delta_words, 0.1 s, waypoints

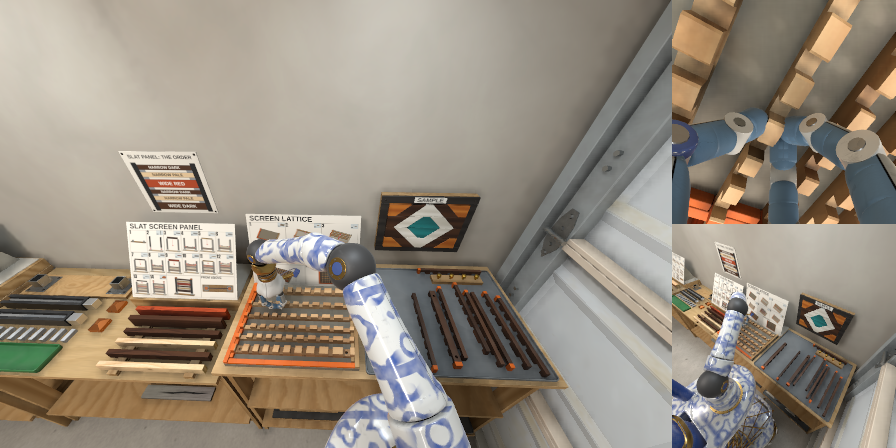R -208 704 468, 5 100 -3, -4 -2 -100, 4, tips 0 -20 145, 5 2 146, -5 2 146. Base. Camera 748, 0 60 80, 100 0 0

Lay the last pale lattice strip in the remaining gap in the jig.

R down 1 cw 1 open 18t500523488i471485474m528484474 B500500500
